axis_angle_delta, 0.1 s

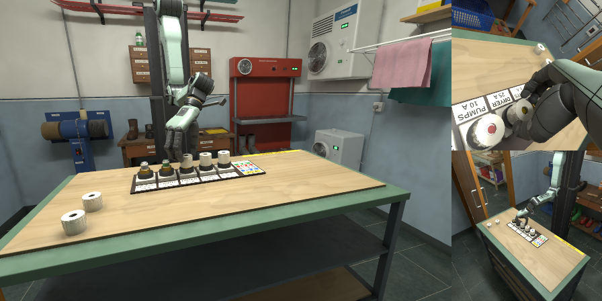R 535 -29 93, -1 0 -100, 59 -81 0, 48, tips 19 22 149, 31 89 150, 8 89 150, -13 50 75. Base. Camera 1236 -121 300, -91 31 -27, 32 95 -2

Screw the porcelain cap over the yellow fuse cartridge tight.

position: -0.1 0.0 0.0; rotation: 0.03 -0.01 1.00 16.5; gripper: 4.7; thumb: 0.0 0.1 0.0; index: 0.0 0.0 0.0; middle: 0.0 0.0 0.0; ring: 0.0 -0.1 0.3
base: 0.0 0.0 0.0
